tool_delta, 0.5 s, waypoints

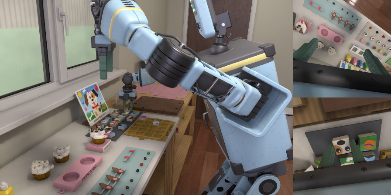R -114 577 1583, 0 100 1, 97 0 -25, 36. L -128 169 816, 0 100 0, -1 0 -100, 110. Base. Camera 605, 1 30 95, 100 -2 0

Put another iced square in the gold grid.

R449546475500500550498 L500500500
